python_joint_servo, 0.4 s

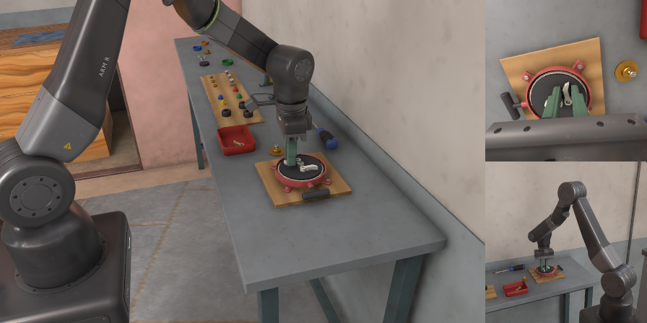R joints -24 45 83 0 52 31, 562 155 55, 0 0 -100, 12 99 0, 17. Torso joints 470. Base. Camera 309 -584 542, 15 83 -53, 97 -22 -6
arm.servo_j([-0.422, 0.783, 1.452, 0.004, 0.908, 0.540])
arm.gripper.move(0.017)
torso.move(0.470)
base.move(0.000, 0.000, 0.000)

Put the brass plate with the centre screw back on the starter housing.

arm.servo_j([-0.435, 0.750, 1.440, -0.002, 0.948, 0.328])
arm.gripper.move(0.034)
